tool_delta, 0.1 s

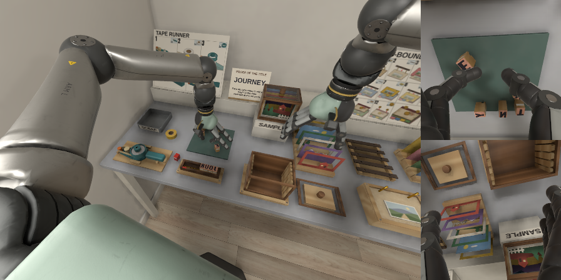R 298 357 330, 0 100 0, -91 0 41, 126, tips 0 -75 145, 23 74 147, 0 74 147, -23 74 147. L -15 534 486, 2 100 -3, -92 3 40, 24, tips 0 23 144, 23 -100 131, 0 -19 145, -23 -100 131. Base. Camera 616, 0 75 67, 100 0 0

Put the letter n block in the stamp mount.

R500500500500500500500 L459511500499497443507t500503501i500497497m500495502r500497498 B500500500
